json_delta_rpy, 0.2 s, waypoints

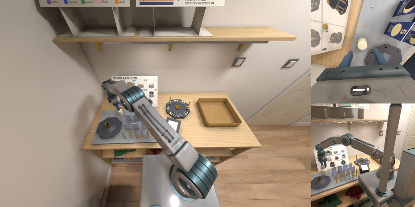R 570 468 132, -1 0 -100, -90 -43 1, 64. Base. Head -1 49. Camera 2 150 811, 66 -1 -75, -1 -100 0

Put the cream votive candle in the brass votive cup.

{"arm": {"position": {"x": 1.4, "y": -1.2, "z": -19.7}, "rotation": {"roll": -0.5, "pitch": -0.7, "yaw": 0.0}}, "head": {"pan": 0.0, "tilt": -0.1}}
